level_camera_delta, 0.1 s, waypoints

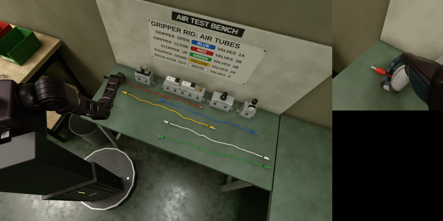R -339 1048 792, -32 94 13, 36 0 93, 2, tips 15 27 90, 16 46 92, 5 37 62, -8 34 56, -18 33 50. Base. Camera 1046, 1 89 46, 100 -1 0

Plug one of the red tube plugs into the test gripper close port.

R499502499499499500498t501509496i502493495m500500498r500500498l501500498 B501500500
